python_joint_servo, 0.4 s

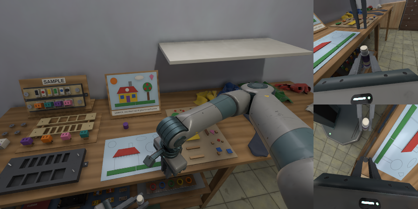R joints 80 32 -96 140 -106 90 -2, 380 -109 847, 3 1 -100, 94 34 3, 21. L joints 54 43 -126 141 -41 -51 -97, 321 1 775, 42 -80 -42, -88 -47 0, 27. Torso joints 670. Base. Head -12 39. Camera 138 -17 1406, 76 -16 -63, -21 -98 0
right.servo_j([1.400, 0.562, -1.667, 2.446, -1.844, 1.567, -0.030])
right.gripper.move(0.021)
left.servo_j([0.945, 0.748, -2.206, 2.453, -0.719, -0.893, -1.695])
left.gripper.move(0.027)
torso.move(0.670)
base.move(0.000, 0.000, 0.000)
head.move(-0.208, 0.680)

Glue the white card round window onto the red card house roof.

right.servo_j([1.359, 0.230, -1.674, 2.453, -1.876, 1.651, 0.279])
right.gripper.move(0.013)
left.servo_j([0.943, 0.749, -2.206, 2.451, -0.722, -0.891, -1.694])
left.gripper.move(0.000)
